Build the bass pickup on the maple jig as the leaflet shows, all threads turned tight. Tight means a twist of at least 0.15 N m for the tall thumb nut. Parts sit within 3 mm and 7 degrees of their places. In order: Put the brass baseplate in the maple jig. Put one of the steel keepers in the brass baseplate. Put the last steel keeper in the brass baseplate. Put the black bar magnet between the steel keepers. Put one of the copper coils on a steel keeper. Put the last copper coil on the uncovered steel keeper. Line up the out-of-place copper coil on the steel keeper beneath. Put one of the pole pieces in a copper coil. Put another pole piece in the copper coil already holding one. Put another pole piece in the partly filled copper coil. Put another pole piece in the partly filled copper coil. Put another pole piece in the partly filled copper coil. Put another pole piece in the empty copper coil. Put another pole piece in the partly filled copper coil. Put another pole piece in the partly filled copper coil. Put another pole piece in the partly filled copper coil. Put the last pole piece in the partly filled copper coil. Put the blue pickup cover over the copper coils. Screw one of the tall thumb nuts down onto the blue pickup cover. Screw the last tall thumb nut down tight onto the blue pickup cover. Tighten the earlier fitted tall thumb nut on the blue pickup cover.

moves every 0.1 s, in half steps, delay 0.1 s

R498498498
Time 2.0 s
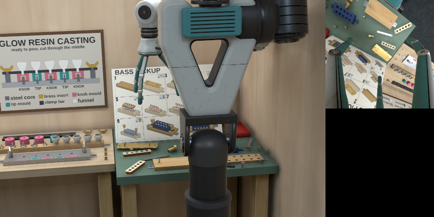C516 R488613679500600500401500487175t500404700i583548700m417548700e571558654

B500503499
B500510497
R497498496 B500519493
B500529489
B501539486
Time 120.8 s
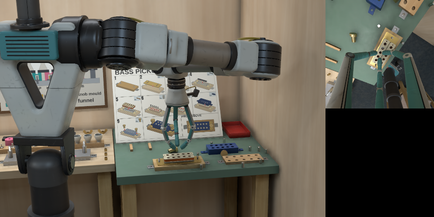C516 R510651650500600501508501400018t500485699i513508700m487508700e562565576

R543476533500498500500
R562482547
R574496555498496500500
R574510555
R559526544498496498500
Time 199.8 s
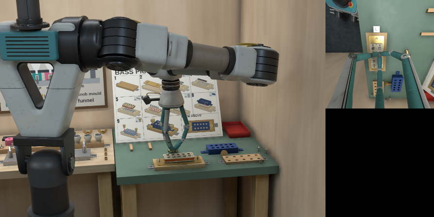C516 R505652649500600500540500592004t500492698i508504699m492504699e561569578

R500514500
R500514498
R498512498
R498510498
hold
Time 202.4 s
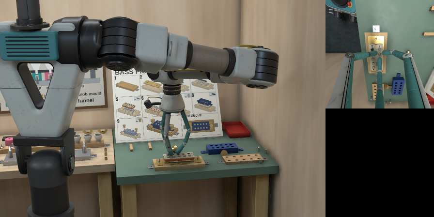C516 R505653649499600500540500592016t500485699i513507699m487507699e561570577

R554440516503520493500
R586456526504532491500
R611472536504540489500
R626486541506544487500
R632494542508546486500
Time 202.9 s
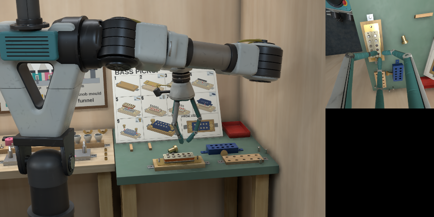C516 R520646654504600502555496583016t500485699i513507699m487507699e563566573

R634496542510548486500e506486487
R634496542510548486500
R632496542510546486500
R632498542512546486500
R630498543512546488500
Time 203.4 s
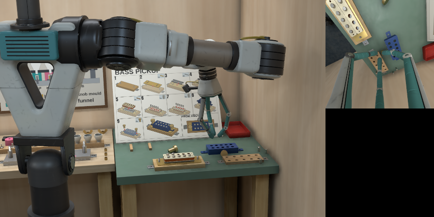C516 R547645663514599504578487561016t500485699i513507699m487507699e564564572

R628500541514546487500
R619508537514542489500
R606518533512536490500
R584532525511526492500
R560542517507518493500
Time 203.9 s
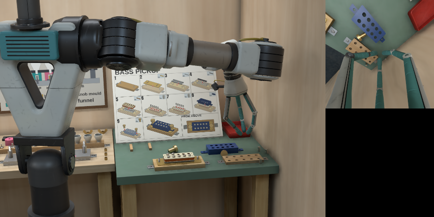C516 R573648671522597507591477534016t500485699i513507699m487507699e562566575

R534548510505510495500e493514516
R519544505
R506530501502502498500
hold
hold
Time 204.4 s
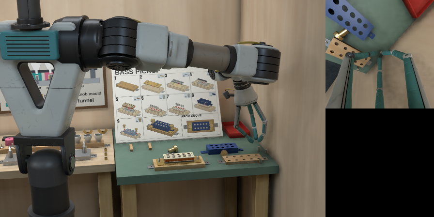C516 R580656673525597507592474528016t500485699i513507699m487507699e561568577

hold
hold
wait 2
R502514500
R506530501
R508540500
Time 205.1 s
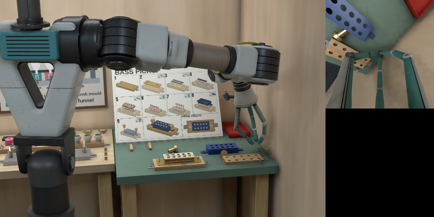C516 R580658673525597508592474528016t500485699i513507699m487507699e561569577

R508534500
R504520501
hold
hold
hold
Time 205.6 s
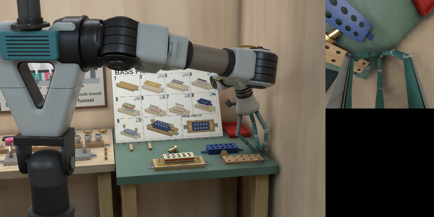C516 R581663674525597508592474528016t500485699i513507699m487507699e560571578

hold
Rt500499501i498499501m502499501
hold
Ri497498500
Ri496498500m504498500
hold
Ri497498499m504498499
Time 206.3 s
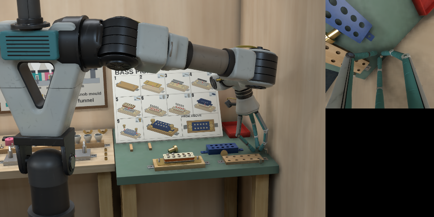C516 R581664674525597508592474528013t500484700i510506700m490506700e560571578

Ri495498498m506497498
Ri494498498
Ri493499498m507499498
hold
Ri493500498m507501498
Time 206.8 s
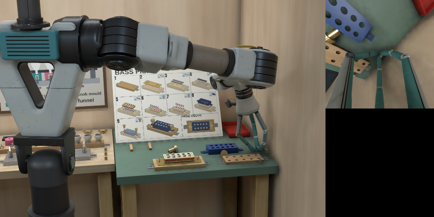C516 R581663674525597508592474528011t500484700i509504700m491504700e560571578

hold
hold
R497482496
R491466496
R470452491500500502500
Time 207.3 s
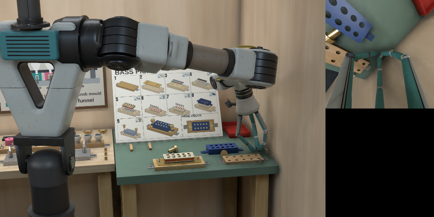C516 R581662674525597508592474528011t500484700i509505700m491505700e560571578

R441448487
R409458481498500502500
R383472475498500502500
R367484472499500504500
R360492471499500504500e500500500
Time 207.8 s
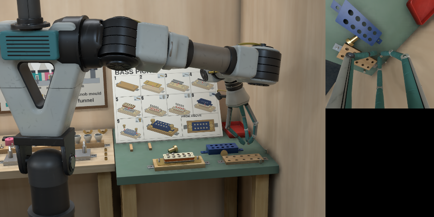C516 R564655670524597508593475528011t500484700i509505700m491505700e562569575

R358496470499500504500
R360498471497500505500
R369504472497500505500
R383512475497500505500
R417530481
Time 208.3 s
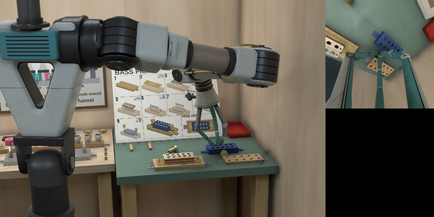C516 R539655666521598507593478528011t500484700i509505700m491505700e560571578

R451542489
R479542496500500502500
R493532497
R498518498
hold
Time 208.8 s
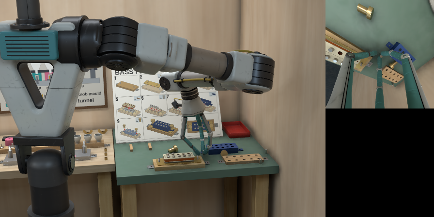C516 R531663664520598506594479528011t500484700i509505700m491505700e559575579

hold
hold
hold
Ri502501499m498501499
hold
Ri502501499m498501499
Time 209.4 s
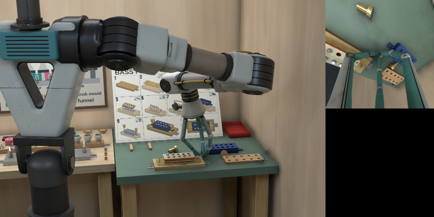C516 R531663664520598506594479528014t500484700i511506699m489506699e559575579

Ri503502500m496502500
Ri504503501m496503501
hold
hold
Rm499500500
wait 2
R500482498499500504500i499499500m502499500
